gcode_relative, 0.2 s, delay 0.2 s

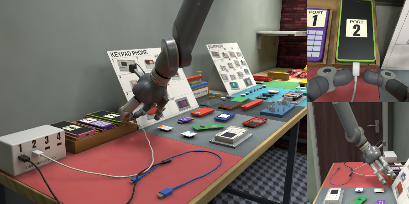R 723 -80 884, 62 -3 -78, 0 -100 4, 14, tips 0 -20 158, 30 103 172, 0 17 161, -30 103 172. Camera 52 652 1161, 61 -76 -22, -78 -62 1

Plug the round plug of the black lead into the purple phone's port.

G91 G1 X-26.1 Y13.4 Z6.0 A-0.1 B0.9 C-10.0 S18.9
M100 (thumb) 0.0 -1.9 -1.1
M100 (index) 0.0 5.4 -4.0
M100 (middle) 0.0 1.4 -0.5
M100 (ring) 0.0 3.4 -2.7
